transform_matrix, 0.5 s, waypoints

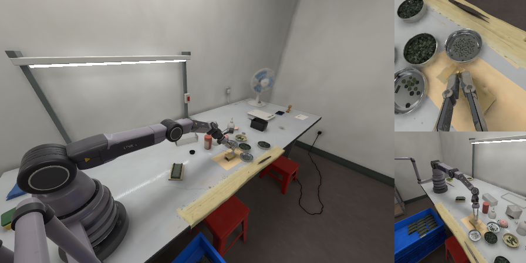R 711 -180 73, 45 -55 -70, -77 -64 1, 4. Camera 49 -442 591, 66 55 -51, 64 -77 0
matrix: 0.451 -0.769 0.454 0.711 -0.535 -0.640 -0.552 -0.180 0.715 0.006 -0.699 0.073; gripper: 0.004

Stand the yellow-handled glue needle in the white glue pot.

matrix: 0.451 -0.768 0.454 0.711 -0.535 -0.640 -0.552 -0.179 0.715 0.006 -0.699 0.065; gripper: 0.000
